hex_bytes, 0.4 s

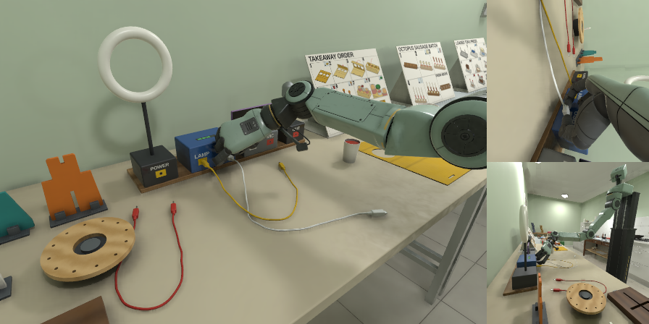R -53 338 708, -43 69 58, -82 -3 -58, 3, tips 23 39 129, 31 69 131, 8 54 76, -13 51 67. Camera 378, 0 45 89, 100 1 0

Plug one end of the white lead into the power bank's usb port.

8068047FA800800800F727E674C84C8318C2869800800800800800800
